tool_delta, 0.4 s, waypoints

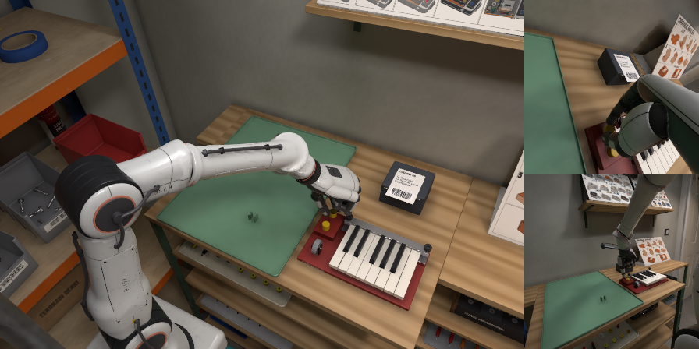R 119 855 687, -2 100 0, 97 2 22, 3, tips 17 49 176, 23 84 177, 9 64 89, -14 61 79, -31 59 72. Base. Camera 1801, -6 71 70, 100 9 0

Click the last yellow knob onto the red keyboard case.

R499498500500501500497t504518494i503482494m500499500r500500499l501500500 B500500500
